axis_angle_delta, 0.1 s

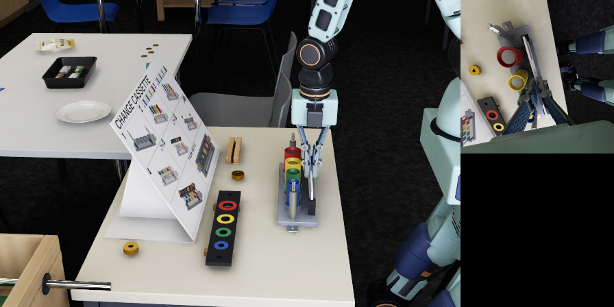R 334 -92 871, 0 -4 -100, -100 0 0, 3. Base. Camera 408 1173 1548, 8 -89 -45, -100 -8 -2

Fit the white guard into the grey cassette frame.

position: 0.0 0.0 -0.1; gripper: 1.3
base: 0.0 0.0 0.0
